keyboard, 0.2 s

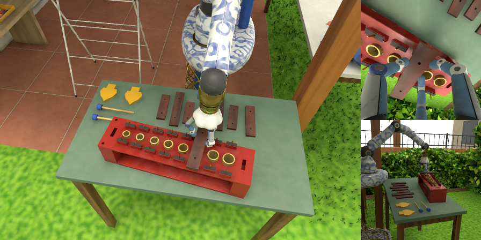R 84 726 488, -1 100 -2, 96 1 -28, 44, tips 0 -36 147, 23 15 145, -22 14 145. Base. Camera 901, 0 79 61, 100 0 0

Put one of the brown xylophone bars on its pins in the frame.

> f7 x16
